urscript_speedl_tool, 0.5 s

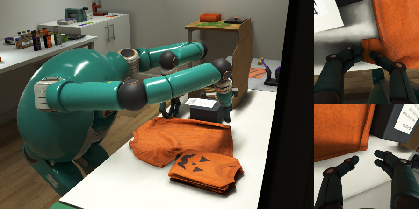R 241 547 1228, 20 87 45, 8 -47 88, 34, tips 0 -26 145, 12 25 146, -12 26 146. L 31 609 1375, 0 100 1, -62 1 -78, 17, tips 0 16 144, 12 -18 146, -12 -18 146. Base. Camera 1408, -1 38 93, 100 3 0

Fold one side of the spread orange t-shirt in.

speedl(in_tool([0.000, 0.000, 0.000, 0.00, 0.00, 0.00]), a=5) # right
rq_move(187) # right
set_thumb([0.000, 0.000, 0.000]) # right
set_index([0.000, 0.000, 0.000]) # right
set_middle([0.000, 0.000, 0.000]) # right
speedl(in_tool([-0.001, 0.010, 0.000, 0.00, 0.00, 0.00]), a=5) # left
rq_move(255) # left
set_thumb([0.000, -0.063, -0.033]) # left
set_index([0.000, 0.052, -0.022]) # left
set_middle([0.000, 0.051, -0.024]) # left
set_base([0.000, 0.000, 0.000])
